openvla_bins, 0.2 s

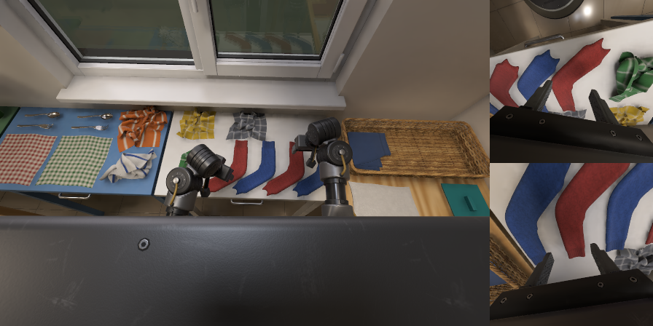R 238 -47 798, 0 23 97, -100 -2 1, 71. L -87 38 755, 13 21 97, -89 -41 21, 71. Base. Head 0 64. Camera 1605, 0 -44 -90

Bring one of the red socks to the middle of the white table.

128 120 135 134 129 130 156 154 133 130 134 140 147 156 128 128 128 128 128
